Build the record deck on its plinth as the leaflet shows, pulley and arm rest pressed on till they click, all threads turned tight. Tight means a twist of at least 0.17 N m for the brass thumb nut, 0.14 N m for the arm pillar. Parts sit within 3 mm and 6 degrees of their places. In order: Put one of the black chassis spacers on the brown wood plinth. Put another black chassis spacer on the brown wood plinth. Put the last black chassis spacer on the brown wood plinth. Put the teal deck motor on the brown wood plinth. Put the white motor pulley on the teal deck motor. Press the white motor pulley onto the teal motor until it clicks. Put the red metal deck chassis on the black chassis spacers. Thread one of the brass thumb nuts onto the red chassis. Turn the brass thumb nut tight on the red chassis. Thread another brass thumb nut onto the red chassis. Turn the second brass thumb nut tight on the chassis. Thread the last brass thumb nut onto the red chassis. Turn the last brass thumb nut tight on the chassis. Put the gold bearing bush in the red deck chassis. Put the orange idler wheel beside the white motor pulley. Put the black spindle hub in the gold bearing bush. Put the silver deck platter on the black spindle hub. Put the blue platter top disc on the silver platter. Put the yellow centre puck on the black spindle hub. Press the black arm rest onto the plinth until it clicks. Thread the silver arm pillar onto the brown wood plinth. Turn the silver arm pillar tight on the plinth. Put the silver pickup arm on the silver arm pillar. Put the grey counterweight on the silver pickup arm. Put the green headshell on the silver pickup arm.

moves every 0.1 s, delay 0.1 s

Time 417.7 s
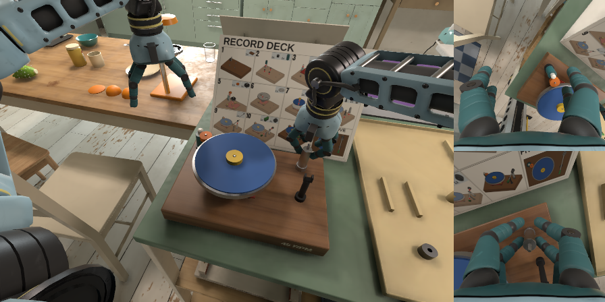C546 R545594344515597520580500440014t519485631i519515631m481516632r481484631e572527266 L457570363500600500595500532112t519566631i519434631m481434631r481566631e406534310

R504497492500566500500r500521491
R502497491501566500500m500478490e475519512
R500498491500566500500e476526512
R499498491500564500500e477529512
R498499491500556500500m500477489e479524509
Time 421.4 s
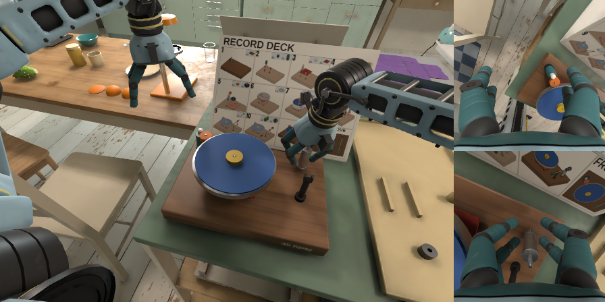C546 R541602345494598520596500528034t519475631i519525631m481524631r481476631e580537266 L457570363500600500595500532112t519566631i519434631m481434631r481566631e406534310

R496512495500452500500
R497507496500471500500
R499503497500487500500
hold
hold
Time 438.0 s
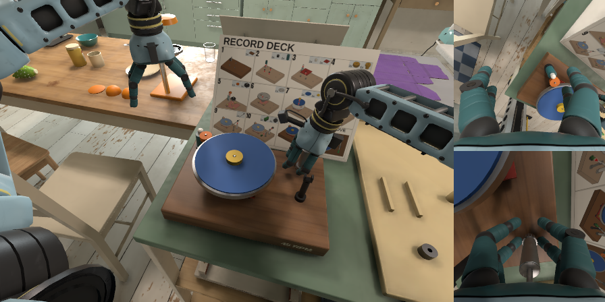C546 R538606342480598508538500593023t519481631i519520631m481521631r481480631e581547268 L457570363500600500595500532112t519566631i519434631m481434631r481566631e406534310

Rt500503499i500495498m500493498r500506498
Rt500506497i500489496m500486495r500513495
Rt500511496i500483493m500480492r500519492
Rm500480492r500519492
Rt500505498
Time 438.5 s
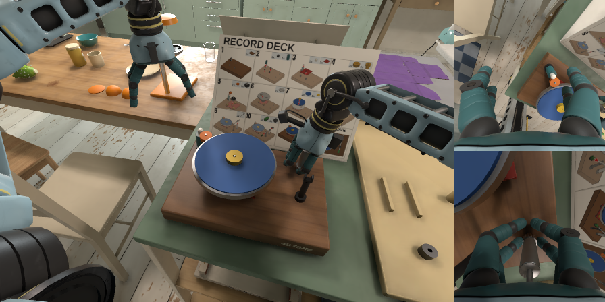C546 R538607342480598508538500593000t519490628i519506627m481518631r481482631e581547268 L457570363500600500595500532112t519566631i519434631m481434631r481566631e406534309

Rt500501499i500497499m500482492r500517493
Rt500495502i500506503m500491497r500509498
R502499499500507500500t500492503i500511504m500496499r500503499
R503498501500520500500t500494502i500508503m500494498r500506498
R504498502500536500500t500502499i500498499m500487495r500513495
R505498503500551500500t500508496i500489495m500481492r500519492
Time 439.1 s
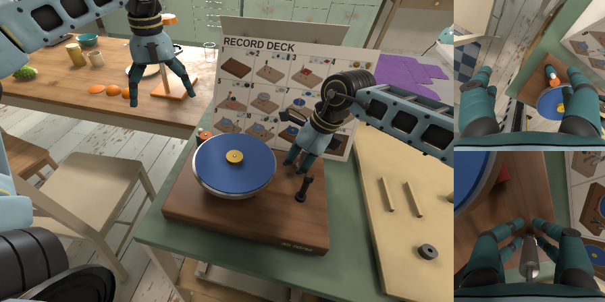C546 R539606343482598510551500586011t519485630i519512629m481519631r481481631e581546268 L457570363500600500595500532112t519566631i519434631m481434631r481566631e406534309

R507498503500559499500t500507497m500481492
R508498502500563499500i500493497
R509498500500564500500i500497499e489483502
R509498498501565500500t500496502i500506503m500490497r500510497e486483503
R509498496501565500500t500492503i500511504m500496499r500503499
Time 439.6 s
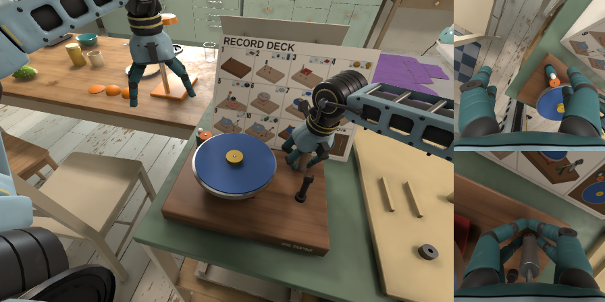C546 R542607345496598520598500520000t519491627i519504626m481518631r481482630e580540267 L457570363500600500595500532112t519566631i519434631m481434631r481566631e406534309

R508498495500565499500t500495502i500508503m500493498r500506498
R507498494500565499500t500502500i500497499m500485495r500514495
R506498493500565499500t500508497i500489495m500481492r500519492
R505499492500565500500
R504499491500564500500t500504498i500494497r500518493
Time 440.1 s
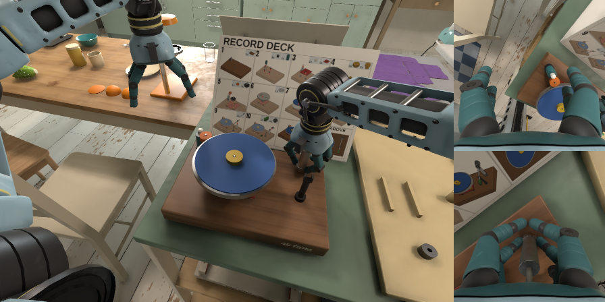C546 R546606344515598514568500426002t519489628i519507627m481518631r481482630e572536269 L457570363500600500595500532112t519566631i519434631m481434631r481566631e406534310

R502499490500564500500t500501500i500498499m500483493r500516494
R500499490500564499500t500495502i500507503m500492497r500507498
R499499490500565500500t500492503i500511504m500497499r500502499
R497499491500565500500t500495502i500508503m500494498r500505499
R496499492500560500500t500502499i500498499m500487495r500512496
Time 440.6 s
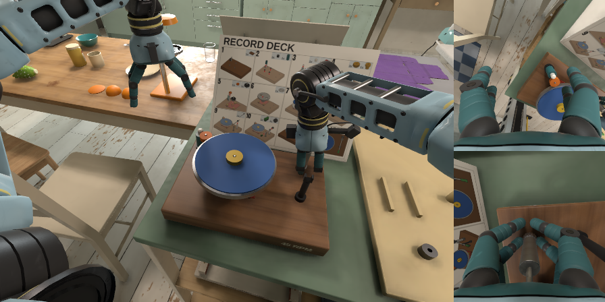C546 R547606340520598495473500404006t519487629i519509628m481518631r481482630e564539272 L457570363500600500595500532112t519566631i519434631m481434631r481566631e406534310

R496500493499551500500t500508496i500489495m500481492r500518493
R497499495499536500500t500507497
R498499496500519500500i500493497
Ri500497499
Rt500496502i500506503m500490497r500508497
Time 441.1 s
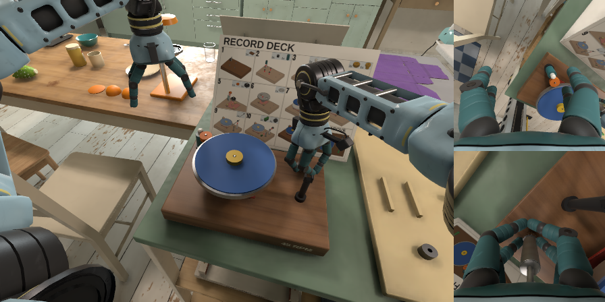C546 R545606337511598482416500446000t519491627i519504625m481518630r481483630e560543273 L457570363500600500595500532112t519566631i519434631m481434631r481566631e406534309

R500499498t500492503i500511504m500497499r500502499
Rt500494502i500508503m500494498r500505498
Rt500502499i500497499m500486495r500513495
Rt500503499i500496498m500488496r500512496
Rt500498500i500503500m500496498r500504498
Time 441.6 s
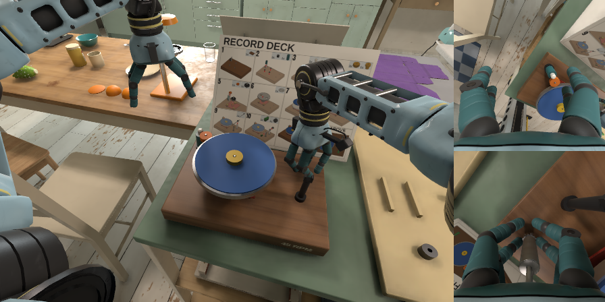C546 R545606337511598483416500446010t519485629i519511629m481518631r481482630e560543273 L457570363500600500595500532112t519566631i519434631m481434631r481566631e406534310

Rt500490502i500513503m500504500r500496500
Rt500488503i500516504m500507501r500493501
Rm500507501r500493501
Rt500496501
Rm500502500r500498500
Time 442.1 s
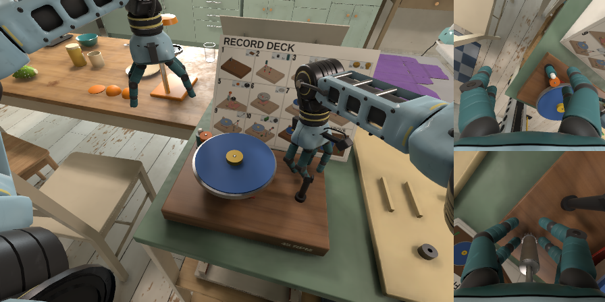C546 R545606337511598483416500446031t519476631i519523631m481524631r481476631e560543273 L457570363500600500595500532112t519566631i519434631m481434631r481566631e406534309

hold
R502499498500493500500
R503498499500480500500
R504498501500463500500
R504497503500449500500
R504498505500440500500e508488496
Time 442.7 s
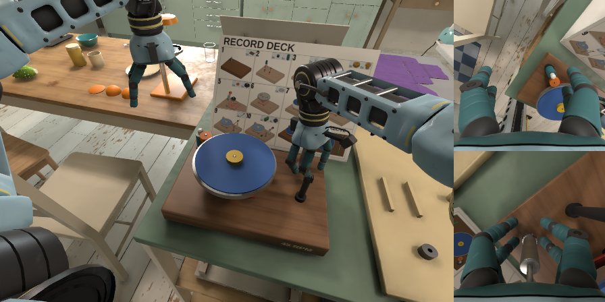C546 R545606338514598484425500433033t519475631i519525631m481525631r481475631e561542273 L457570363500600500595500532112t519566631i519434631m481434631r481566631e406534309

R503498506500437500500
R502499506500436500500
R500499506500435500500
R498499506500435500500
R497499506501435501500
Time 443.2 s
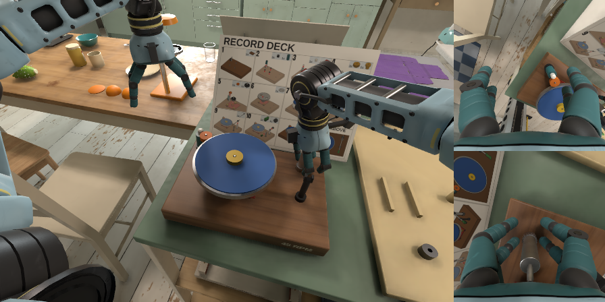C546 R547606342521598504521499402034t519475631i519525631m481525631r481475631e567537271 L457570363500600500595500532112t519566631i519434631m481434631r481566631e406534310

R496499505501436501500
R494499504500436501500
R493499502500435500500
R493499501500435500500
R493500499501435500500
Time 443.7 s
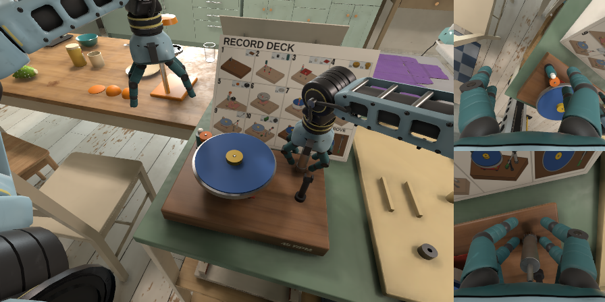C546 R544605345509598518591500458034t519475631i519525631m481525631r481475631e577537268 L457570363500600500595500532112t519566631i519434631m481434631r481566631e406534310

R493500497500436501500
R493500496500435501500e505512500
R493499494500435501500e501513502
R494499493500435500500
R495501492500435500500
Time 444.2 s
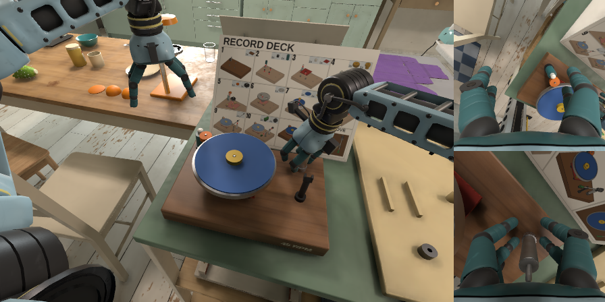C546 R540605344487598516577500564034t519475631i519525631m481525631r481475631e581543267 L457570363500600500595500532112t519566631i519434631m481434631r481566631e405534310

R497502492500440500500
R499502492500449501500
R500502493500464501500
R500501495500481500500
R500500497500493500500
